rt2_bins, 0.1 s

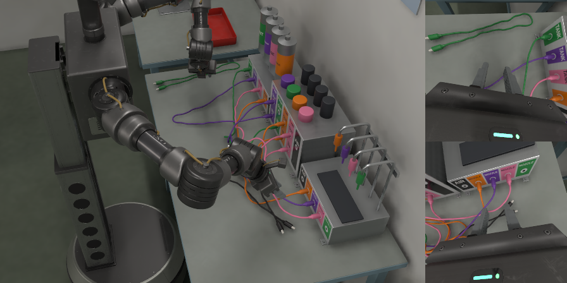R 551 -412 157, 59 0 -81, 0 -100 0, 34. L 455 282 138, 20 53 -82, 94 -33 1, 34. Base. Camera 104 -1381 1420, 16 69 -70, 97 -23 -1

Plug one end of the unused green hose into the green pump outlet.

0 128 128 128 128 128 128 175 123 133 126 128 129 153 175 128 128 128
